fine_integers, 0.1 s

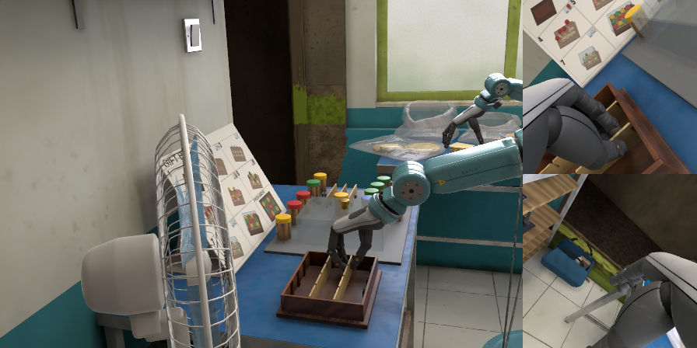R 316 -333 869, -6 0 -100, 100 0 -6, 96, tips 15 -12 123, 21 106 124, 4 106 125. L 480 582 821, 8 1 -100, -99 -6 -9, 0, tips 16 -38 124, 21 -53 125, 4 -53 125. Base. Camera 222 1514 1300, 41 -87 -28, -91 -41 -6
31629,-33254,86854,-21910,-21927,596,9600,1503,-1200,12308,2122,10562,12426,404,10631,12533,47971,58212,82084,-22373,21097,-846,0,1564,-3835,12364,2149,-5330,12516,399,-5334,12477,0,0,0

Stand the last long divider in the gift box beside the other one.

31639,-33242,86863,-21910,-21928,597,9600,1500,-1198,12309,2123,10560,12426,403,10630,12534,47941,58212,81977,-22375,21106,-834,274,1564,-3635,12364,2149,-5530,12516,400,-5534,12477,-4,27,1
